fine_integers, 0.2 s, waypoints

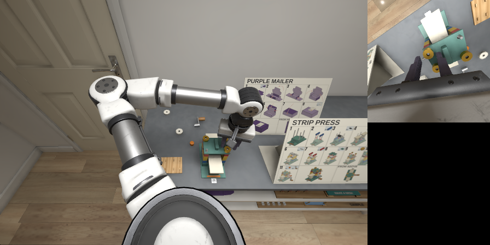R 547 -175 175, 0 0 -100, 26 97 0, 36. Base. Head 0 50. Camera 247 0 671, 64 0 -77, 0 -100 0
54698,-17540,17487,4066,31133,2,3563,0,0,0,9,8739

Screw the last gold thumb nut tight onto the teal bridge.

58005,-17848,18858,718,31077,-299,4963,7,18,-1,14,8732
